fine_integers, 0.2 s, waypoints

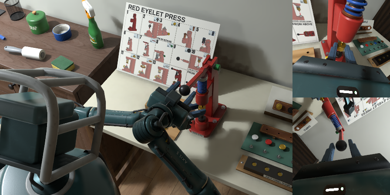R 490 8 1119, 96 17 -23, -10 95 30, 44. L 603 35 917, 89 -29 -35, -31 -95 1, 25. Base. Camera -99 -454 1877, 48 51 -72, 65 -75 -10
49008,802,111901,1227,18154,3486,4409,60332,3473,91702,24155,-3729,16699,2459,0,0,0

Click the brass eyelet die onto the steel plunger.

49012,797,111911,-3295,17850,0,4409,60313,3454,91699,24149,-3728,16706,1572,1,5,1
